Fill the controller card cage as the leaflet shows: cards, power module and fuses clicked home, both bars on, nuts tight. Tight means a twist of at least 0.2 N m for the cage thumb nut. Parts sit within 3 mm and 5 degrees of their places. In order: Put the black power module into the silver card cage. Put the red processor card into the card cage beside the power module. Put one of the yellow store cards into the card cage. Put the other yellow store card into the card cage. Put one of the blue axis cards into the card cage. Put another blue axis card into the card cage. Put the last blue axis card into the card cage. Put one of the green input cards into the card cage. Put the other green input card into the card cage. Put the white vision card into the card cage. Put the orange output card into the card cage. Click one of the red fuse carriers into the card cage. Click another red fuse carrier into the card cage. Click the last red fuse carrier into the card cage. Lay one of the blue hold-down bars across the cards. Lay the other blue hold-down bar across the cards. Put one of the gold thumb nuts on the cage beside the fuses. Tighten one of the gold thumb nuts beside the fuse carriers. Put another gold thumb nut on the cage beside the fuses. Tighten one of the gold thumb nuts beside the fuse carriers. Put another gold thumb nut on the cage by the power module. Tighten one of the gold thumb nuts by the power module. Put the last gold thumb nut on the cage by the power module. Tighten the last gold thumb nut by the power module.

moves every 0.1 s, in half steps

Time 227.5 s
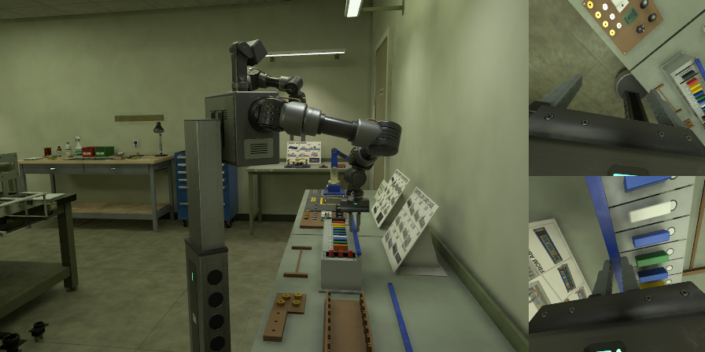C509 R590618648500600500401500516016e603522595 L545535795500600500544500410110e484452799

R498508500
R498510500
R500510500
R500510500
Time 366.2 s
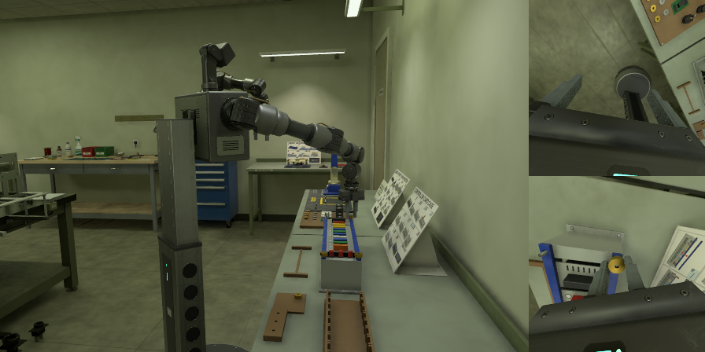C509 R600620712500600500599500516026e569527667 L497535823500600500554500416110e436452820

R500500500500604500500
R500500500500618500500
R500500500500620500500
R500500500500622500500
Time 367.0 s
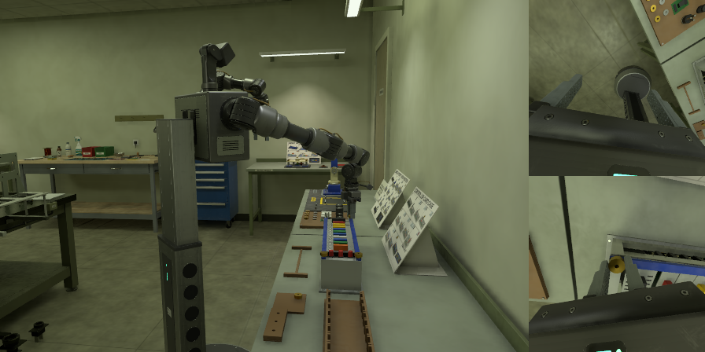C509 R600620712500600500510500400026e567532667 L497535823500600500554500416110e436452820

R502500500500622500500
R502500500500620500500
R502500500500622500500
R502500500500620500500
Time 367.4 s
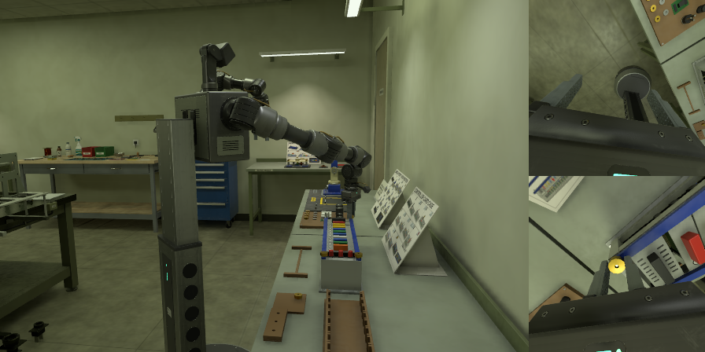C509 R600620712499600500433500426026e566535666 L497535823500600500554500416110e436452820

R502500500500620500500
R502500500500620500500
R502500500500606500500
R502500498500576500500
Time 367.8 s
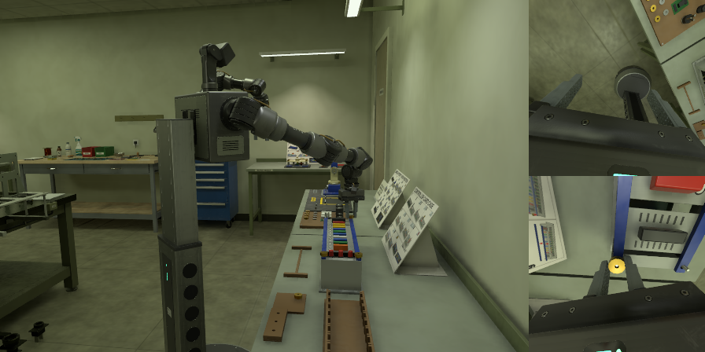C509 R600620712500600500400500492026e565537666 L497535823500600500554500416110e436452820

R500500498500552500500
R500500498500540500500
R500500500500540500500
R500500500500540500500
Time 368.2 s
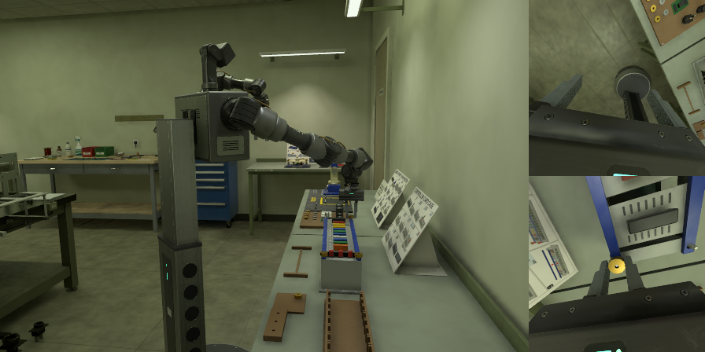C509 R600620712500600500402500521026e565538665 L497535823500600500554500416110e436452820

R500500500500556500500
R500500500500584500500
R500500500500608500500
R500500500500618500500
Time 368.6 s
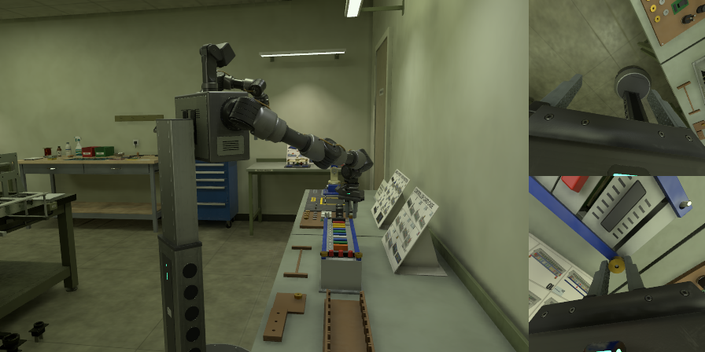C509 R600620712500600500431500573026e564540665 L497535823500600500554500416110e436452820

R500500500500620500500
R500500500500622500500
R500500500500622500500
R500500500500620500500
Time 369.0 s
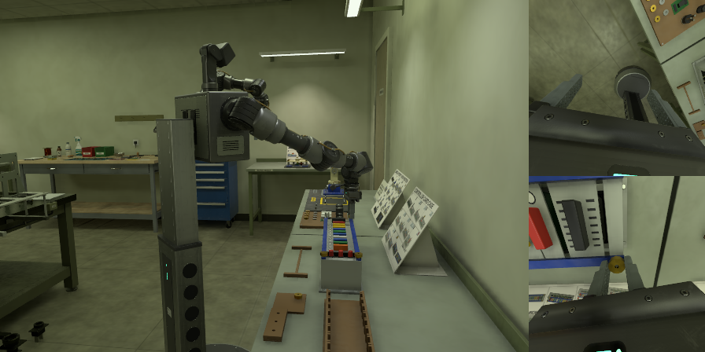C509 R600620712500600500508500600026e562543665 L497535823500600500554500416110e436452820

R500500500500618500500
R502500500502620500500e482532497
R502500500502596500500
R500500500502552500500e484526497
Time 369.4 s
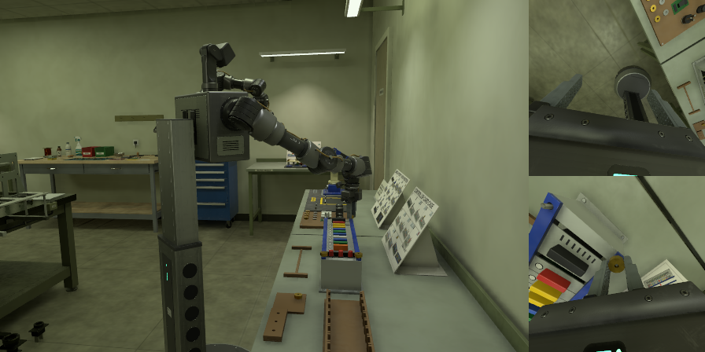C509 R601620712500600500571500570025e560547665 L497535823500600500554500416110e436452820

hold
hold
hold
R500500500500500500510
hold
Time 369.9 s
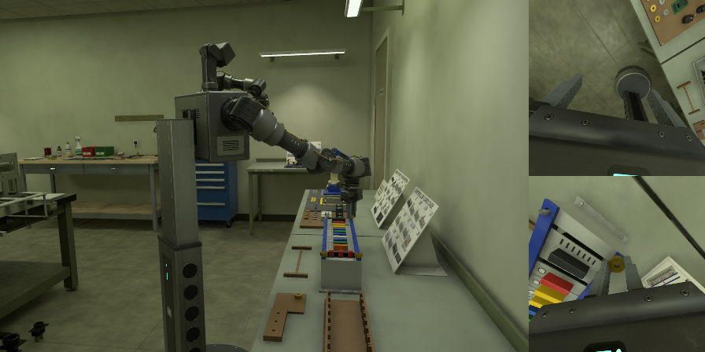C509 R601620712500600500573500568025e559548665 L497535823500600500554500416110e436452821

hold
hold
R500500500500474498500e492512498
R500500500500432498500e494510498
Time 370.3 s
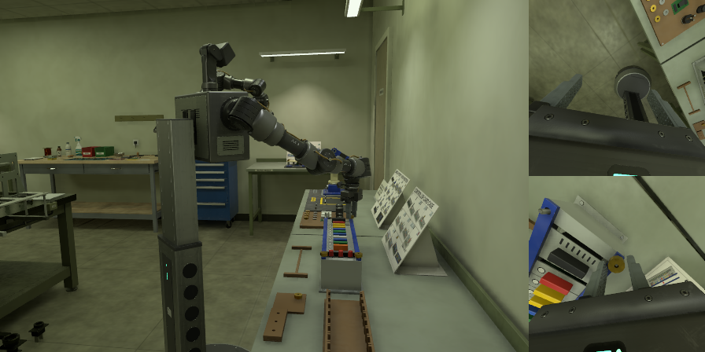C509 R601620712500600500570500572034e558549665 L497535823500600500554500416110e436452820

R500500500500398500500
R500500500500384500500
R500500498500382500500
R500500498500382500500
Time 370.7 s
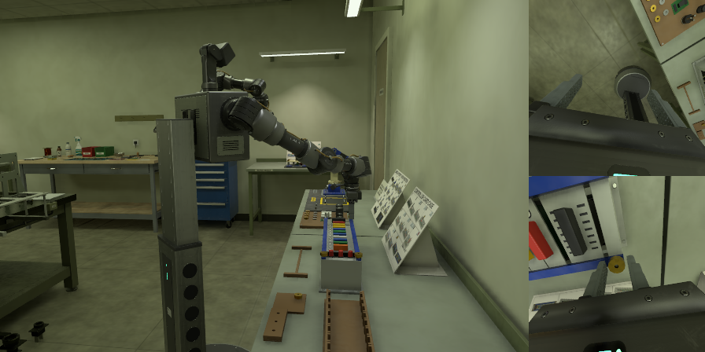C509 R601620712500600500502500600034e560547664 L497535823500600500554500416110e436452820

R500500498500382500500
R500498500500382500500
R500498500500380500500
R500500500500380500500
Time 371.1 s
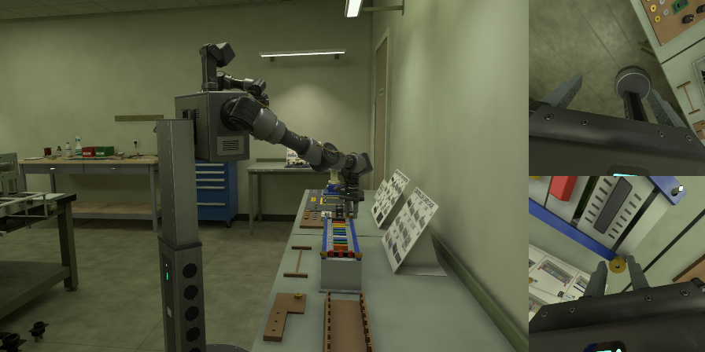C509 R601620712500600500429500570034e562544664 L497535823500600500554500416110e436452820

R500500500500382500500
R498500500500384500500
R498498500500382500500
R500498500500382500500
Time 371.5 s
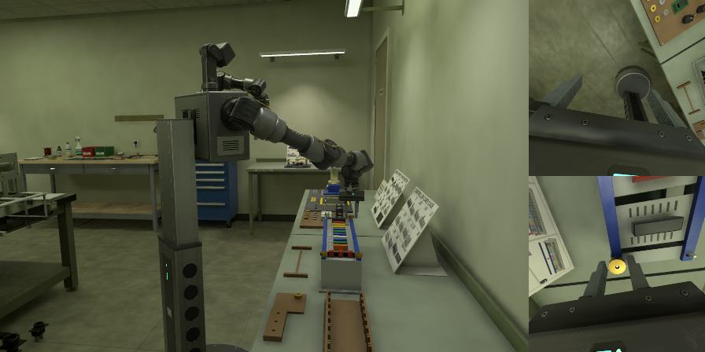C509 R600620712500600500400500497034e563541665 L497535823500600500554500416110e436452820

R500500500500382500500
R500500500500382500500
R500498500500382498500
R500500498500382498500
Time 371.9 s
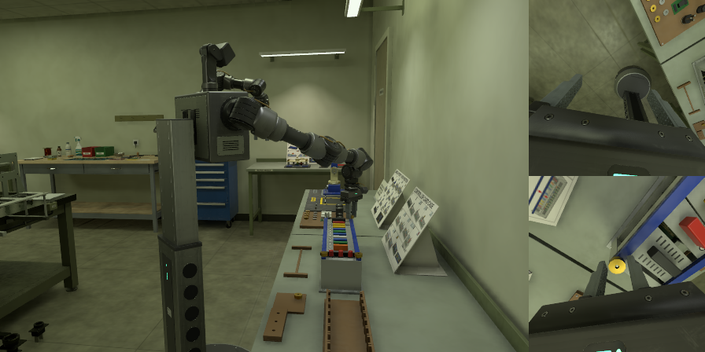C509 R601620712500600500434500425034e565538666 L497535823500600500554500416110e436452820

R500500498500406500500
R500498500500448500500
hold
hold
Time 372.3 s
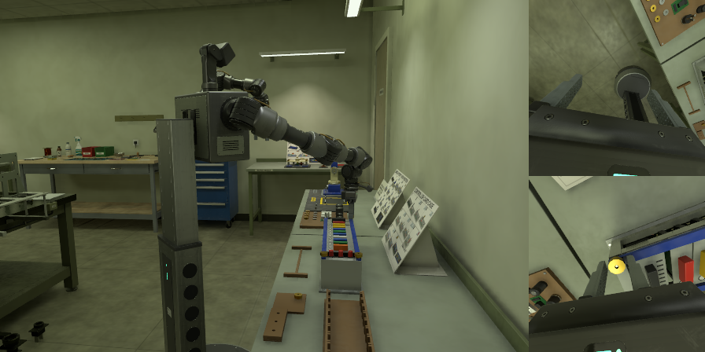C509 R601620712500600500471500404034e565537666 L497535823500600500554500416110e436452820

R500500500500502500466
hold
R500500500
hold
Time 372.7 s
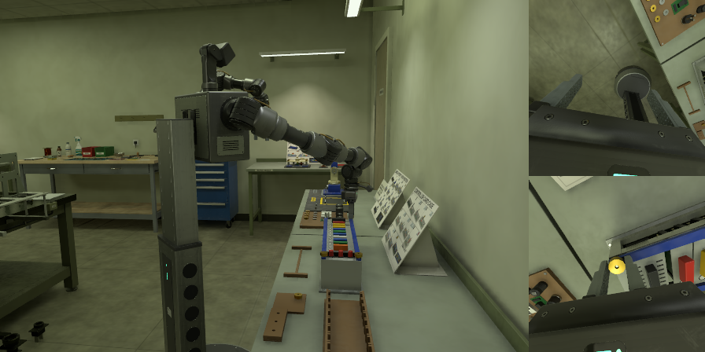C509 R601620712500600500471500404026e565537666 L497535823500600500554500416110e436452820

hold
hold
R500500500500522500500
R500500500500562500500
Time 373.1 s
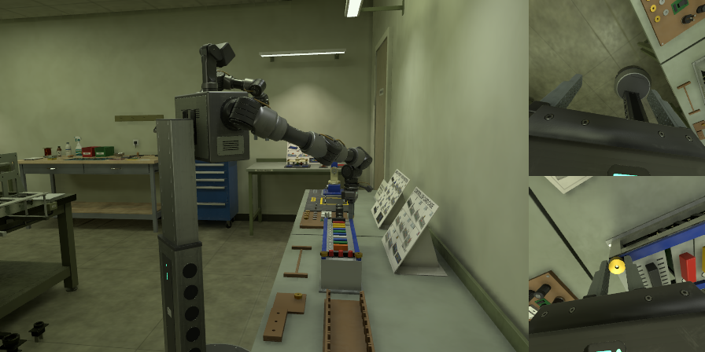C509 R601620712500600500462500408026e565537666 L497535823500600500554500416110e436452820

R500500500500594500500
R500500500500608500500
R500500500500610500500
R500500500500610500500
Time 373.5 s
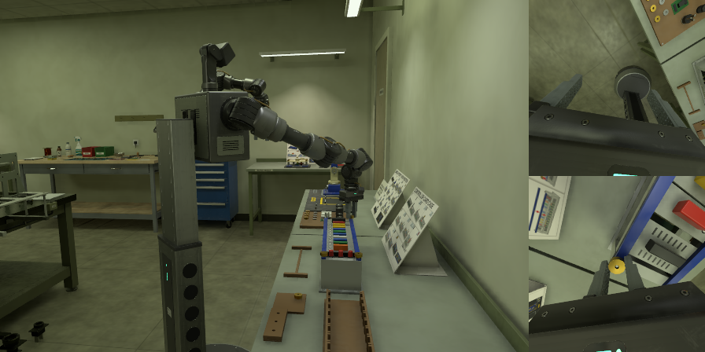C509 R600620712500600500410500457026e564539665 L497535823500600500554500416110e436452820

R500500500500610500500
R500500500502610500500
R500500500502610500500
R502500500502610500500
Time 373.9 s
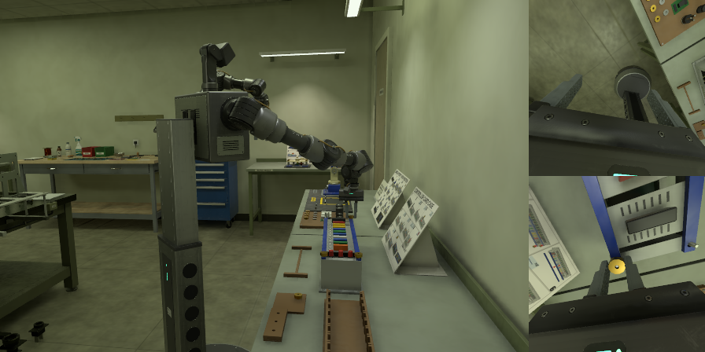C509 R600620712500600500405500530026e563541665 L497535823500600500554500416110e436452820

R502500500500594500500
R502500500500568500500
R502500500500546500500
R502500500500538500500
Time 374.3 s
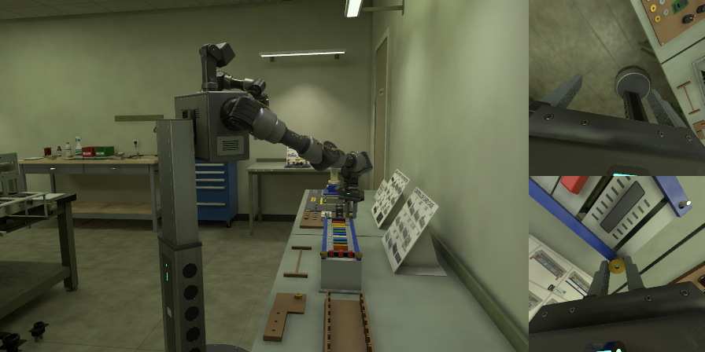C509 R600620712500600500428500569026e562543665 L497535823500600500554500416110e436452820

R502500500500536500500
R502500500500536500500
R502500500502536500500
R502500500502536500500
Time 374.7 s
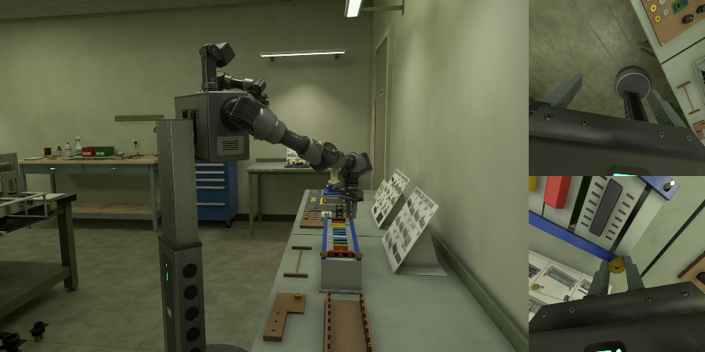C509 R600620712500600500447500585026e562544665 L497535823500600500554500416110e436452820

R502500500500536500500
R500500500500494500500
hold
hold
